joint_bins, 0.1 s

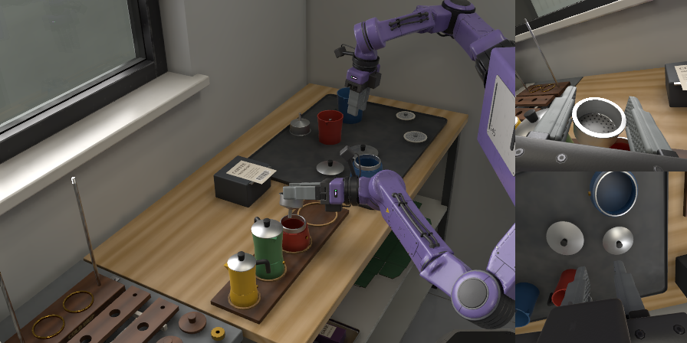R joints 149 84 40 129 -51 -111 -65, 403 -341 200, 11 -6 -99, 59 81 2, 32. L joints 38 26 114 110 -52 72 29, 587 5 161, 98 -18 -10, -20 -87 -44, 59. Torso joints 696. Camera 592 1180 940, 5 -85 -52, -100 -3 -5

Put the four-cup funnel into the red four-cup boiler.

131 154 130 129 129 103 136 86 122 125 134 128 131 125 150 134 128
